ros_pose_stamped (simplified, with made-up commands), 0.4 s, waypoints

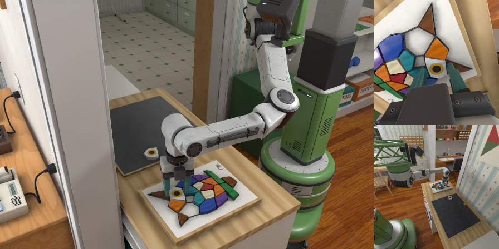R 841 239 50, 0 0 -100, 94 -33 0, 51. Base. Camera 1259 920 818, -46 -70 -55, -84 54 3
pose: {position: {x: 0.8411, y: 0.2387, z: 0.0499}, orientation: {x: 0.816, y: 0.579, z: 0.001, w: 0.001}}
gripper: {position: 0.0509}
base: {forward: 0.0000, left: 0.0000, turn_left: 0.000}

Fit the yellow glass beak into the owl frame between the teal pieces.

pose: {position: {x: 0.8497, y: 0.1938, z: 0.0706}, orientation: {x: 0.802, y: 0.597, z: 0.001, w: 0.001}}
gripper: {position: 0.0357}
